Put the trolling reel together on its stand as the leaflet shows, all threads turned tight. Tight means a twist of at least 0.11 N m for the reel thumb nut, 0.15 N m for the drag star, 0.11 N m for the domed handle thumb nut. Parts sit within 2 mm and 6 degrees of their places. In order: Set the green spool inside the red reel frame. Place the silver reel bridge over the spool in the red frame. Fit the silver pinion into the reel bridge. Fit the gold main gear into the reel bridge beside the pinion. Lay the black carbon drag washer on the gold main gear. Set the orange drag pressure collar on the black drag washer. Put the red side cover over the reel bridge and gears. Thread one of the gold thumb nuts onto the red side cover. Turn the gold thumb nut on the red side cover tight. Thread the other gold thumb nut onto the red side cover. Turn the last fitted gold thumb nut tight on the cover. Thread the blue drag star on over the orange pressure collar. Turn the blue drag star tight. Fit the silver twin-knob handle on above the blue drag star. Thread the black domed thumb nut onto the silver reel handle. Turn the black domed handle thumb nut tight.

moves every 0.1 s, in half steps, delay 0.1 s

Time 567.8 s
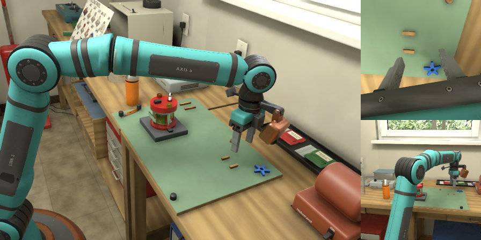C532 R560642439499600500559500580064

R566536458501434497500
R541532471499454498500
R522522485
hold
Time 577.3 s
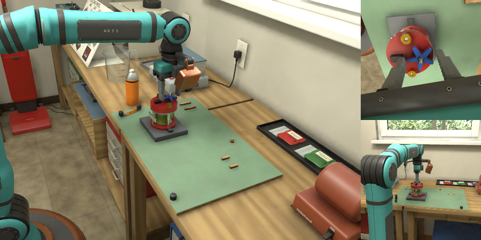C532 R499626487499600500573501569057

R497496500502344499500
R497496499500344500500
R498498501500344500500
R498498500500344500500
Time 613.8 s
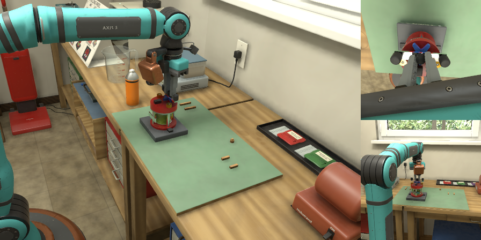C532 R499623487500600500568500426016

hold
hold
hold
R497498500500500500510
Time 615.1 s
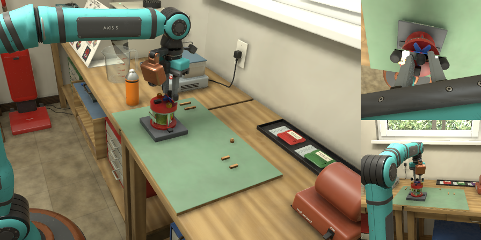C532 R500623487500600500585500447026

R497496499500346500500
R498498499500344500500
R498498500502344500500
R498498500502344500500
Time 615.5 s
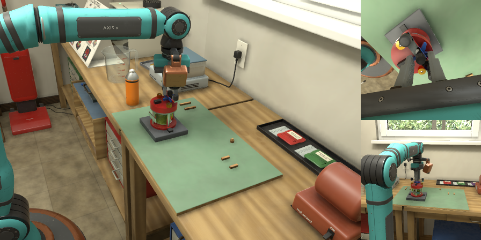C532 R499623487500600500597500526026

R497496501500344500500
R496496500501344498500
R497496500501344499500
R497498499502344499500
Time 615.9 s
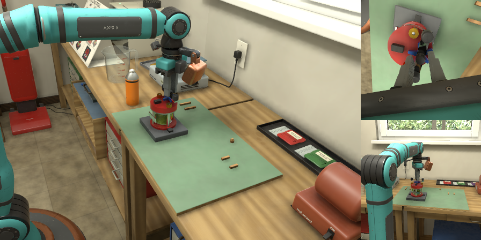C532 R499623488500600500546500589026

R497498499500344500500
R498498498500342500500
R496498500500344500500
R498498500500344500500
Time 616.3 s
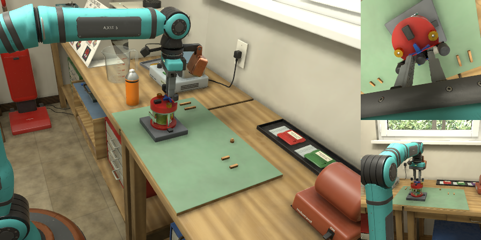C532 R499623487500600500465500594026

R498498499500344500500
R498498499500344500500
R497496500500344500500
R497496499500344500500
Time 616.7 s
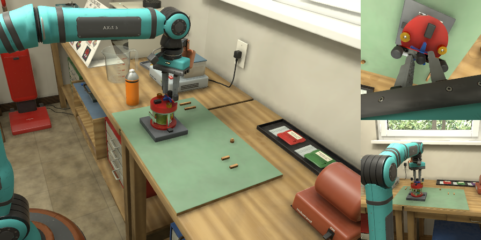C532 R499623487500600499407500537026

R498496499500344500500
R498498498500344502500
R498498500500368502500
R498498499502412501500
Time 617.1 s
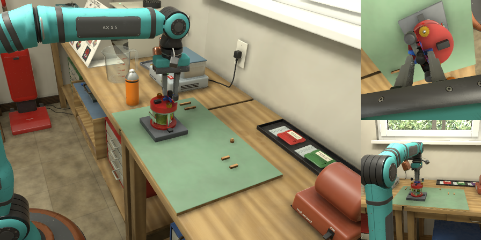C532 R499623487500600500410500457026

R497498501500456500474
hold
R497498500500496500500
hold
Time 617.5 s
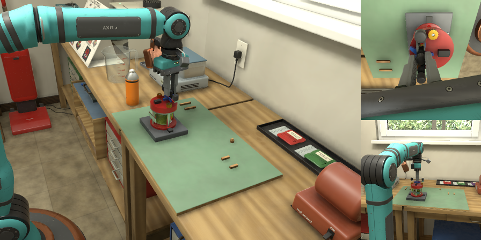C532 R499623487500600500425500433016

R497498500500524500500
R497498500500568500500
R497498500500612500500
R497498500500640500500
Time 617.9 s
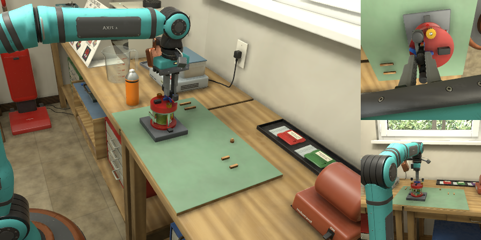C532 R499623487500600500415500448016

R497498501500650500500
R498498499500654500500
R498498500500656500500
R498498500500656498500
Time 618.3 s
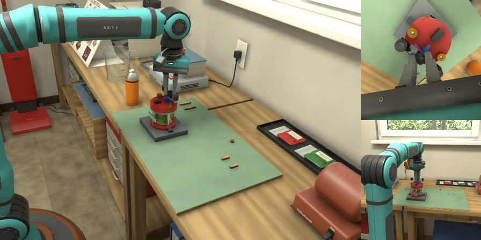C532 R499623487500600500403500524016

R498498501499656498500
R497498499499656498500
R497498500500656497500
R497498501501656498500
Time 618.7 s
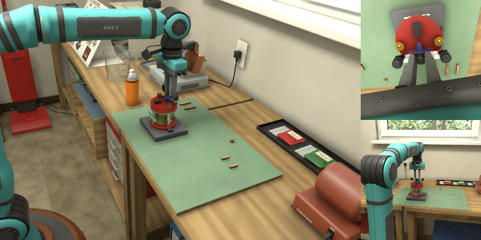C532 R499623487499600500452500588016

R498498499501656498500
R498498500500656500500
R498498500500656500500
R498498500500656500500
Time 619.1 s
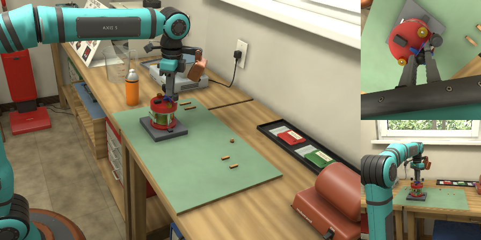C532 R499623487500600500533500595016

R497498499500658500500
R497498500500658500500
R497498500500658500500
R497498501500656500500
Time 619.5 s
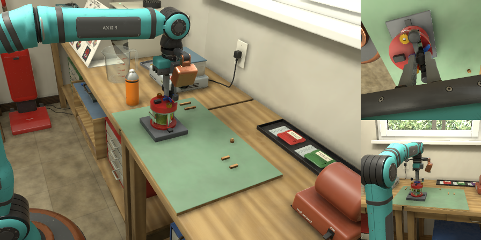C532 R499623487500600500592500539016

R498498499500656500500
R498498500500656500500
R498498500500656500500
R497498499500634500500
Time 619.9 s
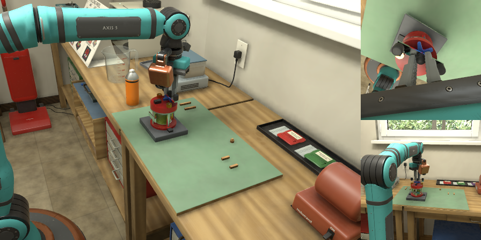C532 R499623487500600500591500458016

R497498499500592500500
hold
hold
hold
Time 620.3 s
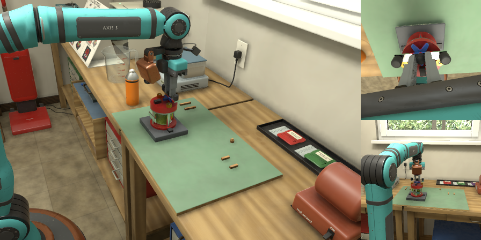C532 R499623487500600500560500420016

hold
hold
R497498500500500500510
hold
hold
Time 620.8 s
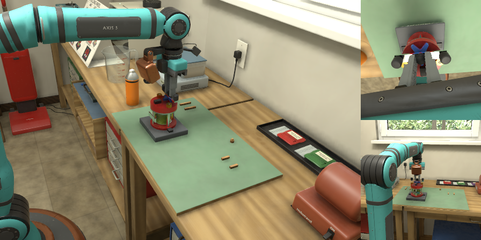C532 R499623487500600500559500419026

hold
R498498499500480500500
R498498499500436500500
R498498499500392500500
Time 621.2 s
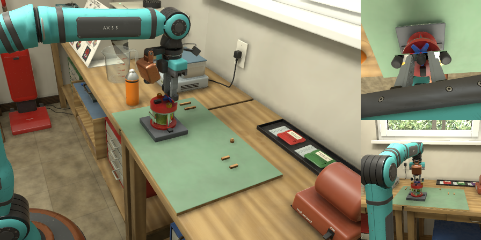C532 R499623487500600500562500422026

R497496500500362500500
R497496500500350500500
R497496499500346500500
R497498499500344500500
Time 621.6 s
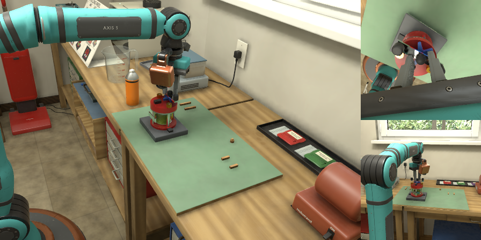C532 R500623487500600500598500480026

R496498498500344500500
R496498500500344500500
R496498499500344500500
R497498501501344498500
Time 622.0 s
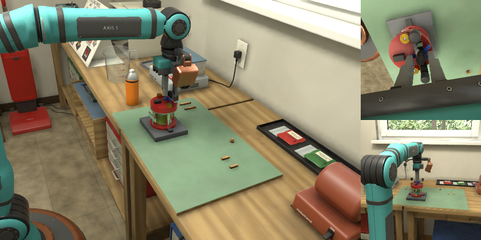C532 R499623487500600500581501559026

R497498500501344499500
R497496500502344499500
R497496499500344500500
R498496498500344500500
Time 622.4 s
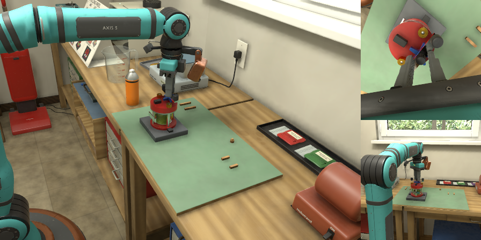C532 R499623487500600500510500599026

R498498500500344500500
R498498500500344500500
R498498499500344500500
R498498499500344500500
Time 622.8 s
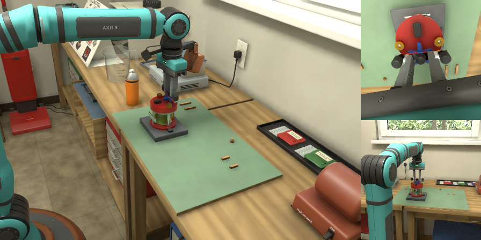C532 R499623487500600500433500575026

R497498500500344500500
R497498499500344500500
R497498499501344502500
R498496498500344502500
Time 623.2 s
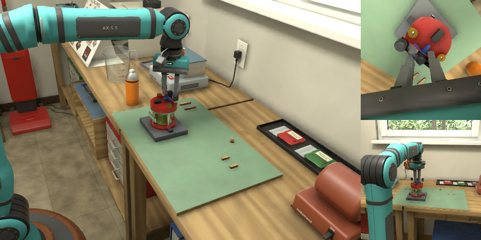C532 R499623487500600500400500501026

R498496500500360500500
R498496499500402500500
R497498501500448500474
hold
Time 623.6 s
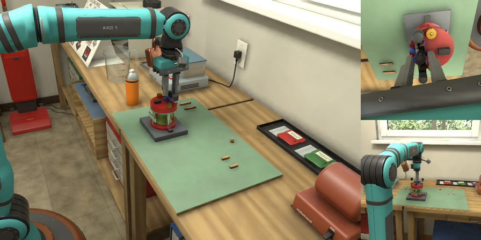C532 R499623487500600500422500437026

R497498500500494500500
hold
R497498500500516500500
R497498500500560500500
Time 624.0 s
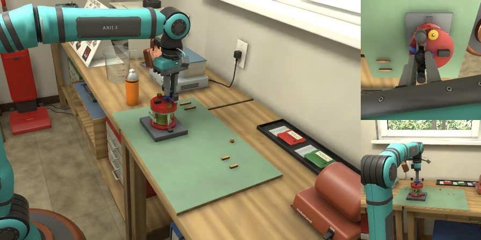C532 R499623487500600500425500433016

R497498500500604500500
R497498500500636500500
R498498499500648500500
R498498499500654500500
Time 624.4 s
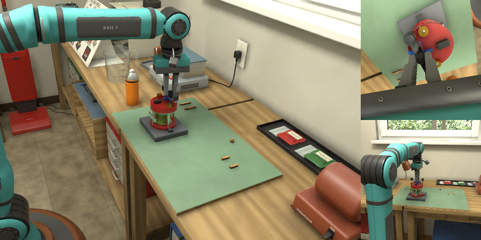C532 R499623487500600500402500479016

R498498500500656500500
R498498500500656500500
R497498499500656500500
R497498499499656498500
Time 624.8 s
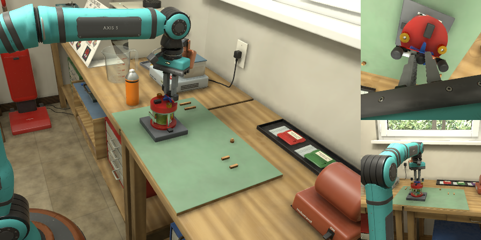C532 R499623487500600500418500558016

R497498500499656498500
R497498500498656499500
R498498499498656499500
R498498500500656500500
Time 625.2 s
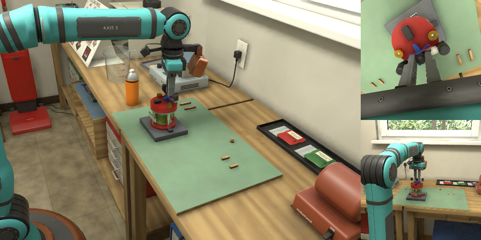C532 R499623487500600500488500599016

R498498500500656500500
R498498500500656500500
R497498499500656500500
R497498499500656500500
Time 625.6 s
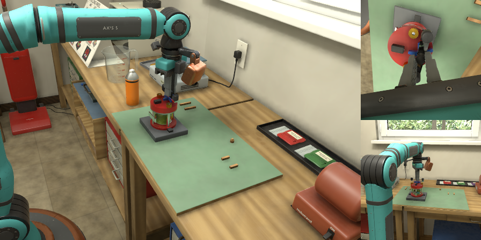C532 R499623487500600500565500576016

R497498500500656500500
R497498501500656500500
R498498499500656500500
R498498500500658500500
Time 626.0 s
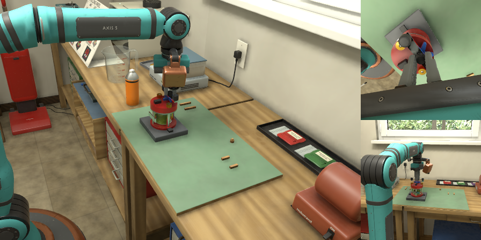C532 R499623487500600500600500493016

R498498500500658500500
R498498499500644500500
R497498499500600500500
R497498500500556500500
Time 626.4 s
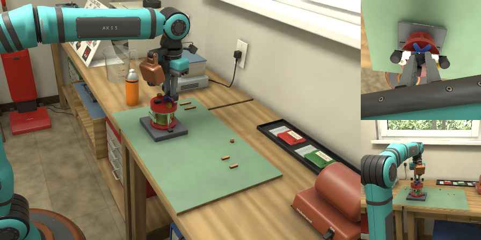C532 R499623487500600500571500430016

hold
hold
hold
hold
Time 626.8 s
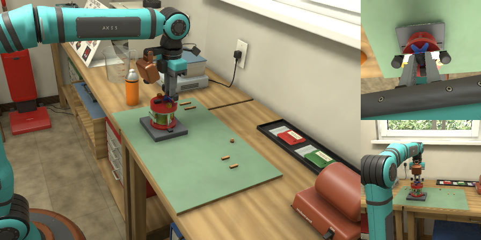C532 R499623487500600500559500419016

R497498500500500500510
hold
hold
hold
R498498499500486500500
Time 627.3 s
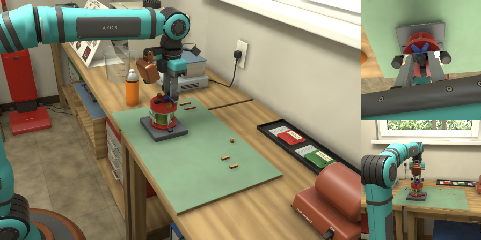C532 R499623487500600500559500419026

R498498499500444500500
R498498499500400500500
R497498500500368500500
R497498500500352500500
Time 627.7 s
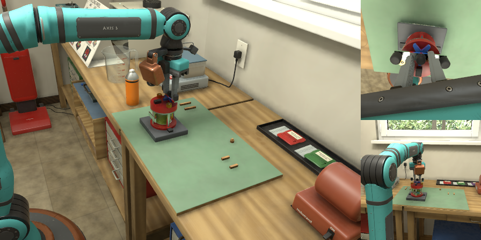C532 R500623487500600500586500449026

R497498499500346500500
R497496499500344500500
R496496499500344500500
R496496500500344498500
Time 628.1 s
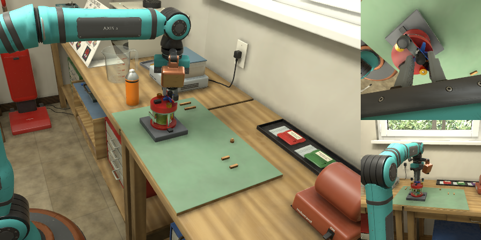C532 R500623487500600500598500518026

R496498499501344498500
R498498499501344498500
R498498499500344500500
R497498500500344500500
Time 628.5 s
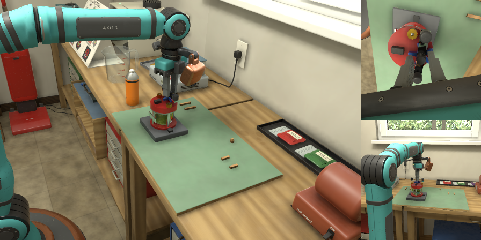C532 R499623487500600500553500585026

R497498499500344500500
R496498501500344500500
R498496500500344500500
R498496500500344500500
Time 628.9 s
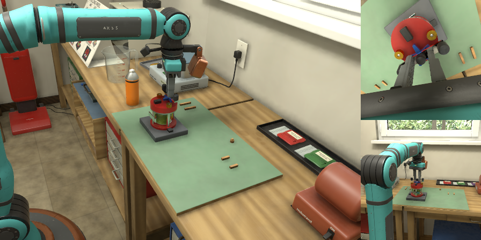C532 R499623487500600500473500596026

R498496499502344501500
R498498499502344501500
R497498500500344500500
R497498499500344500500
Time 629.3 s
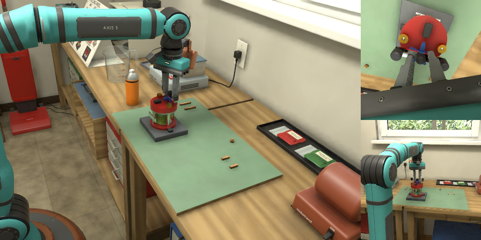C532 R499623487500600500406500535026

R497498499500344500500
R498498498500344500500
R498498500500354500500
R498498499500394500500
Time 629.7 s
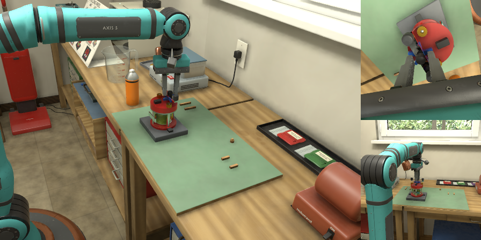C532 R499623487500600500407500464026

R498496499500438500473
hold
hold
R497498500
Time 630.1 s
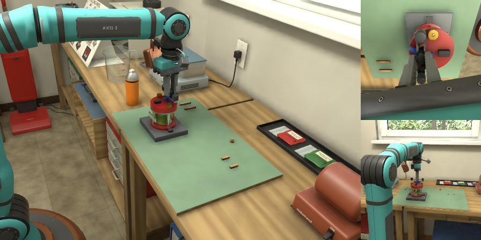C532 R499623487500600500426500433016

R497498500500512500500
R497498500500552500500
R497498500500596500500
R497498500500630500500
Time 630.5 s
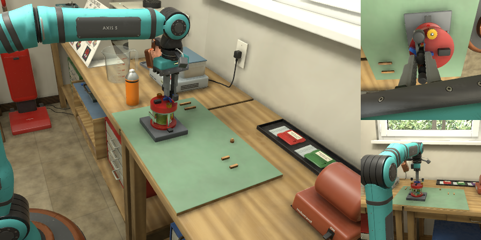C532 R499623487500600500418500443016

R498498499500646500500
R498498499500654500500
R498498500500656500500
R498498500500656500500
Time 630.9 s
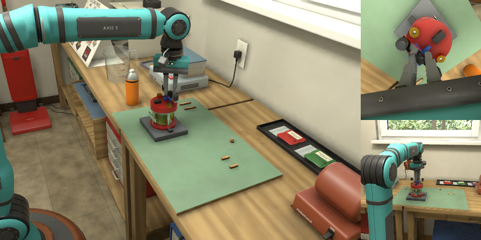C532 R499623487500600500401500516016

R498498499500656500500
R497498499501656497500
R497498500500656497500
R497498500500656497500
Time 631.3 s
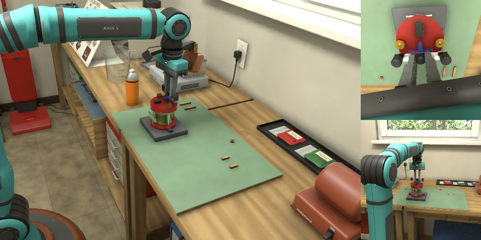C532 R499623487500600500445500584016

R497498501500656500500
R496498499500656500500
R496498500500656500500
R498498500500656500500
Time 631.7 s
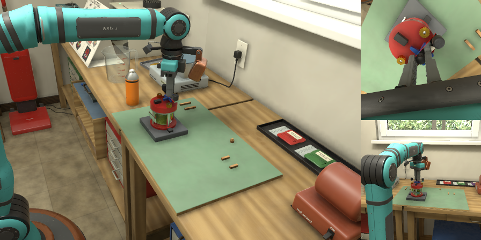C532 R499623487500600500535500594016

R497498499500656500500
R497498499500656500500
R497498500500656500500
R497498501500656500500
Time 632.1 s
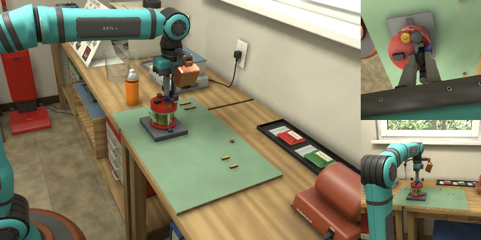C532 R499623487500600500588500547016

R497498501500656500500
R498498500500656500500
R498498500500658500500
R498498499500650500500
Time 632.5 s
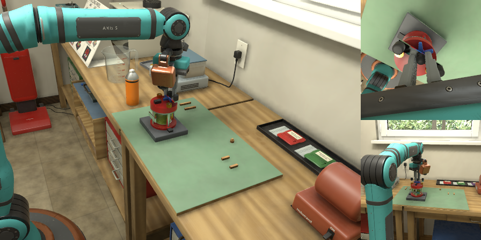C532 R499623487500600500594500467017

R497498499500612500500
hold
hold
hold
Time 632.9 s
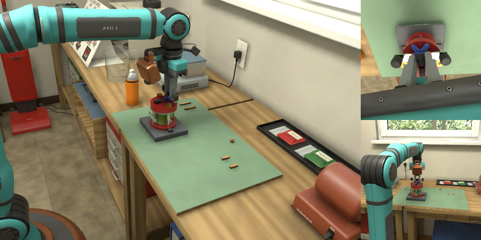C532 R499623487500600500561500420017

R497496500500504500500
hold
hold
R497496500500502500510
hold
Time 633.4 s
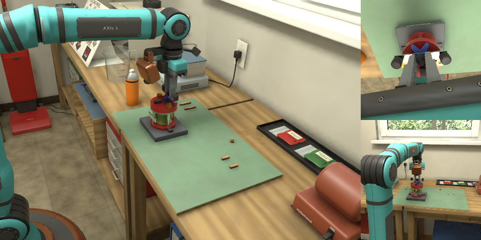C532 R499623487500600500559500419018

hold
hold
R497496498
R497486498
R494468498
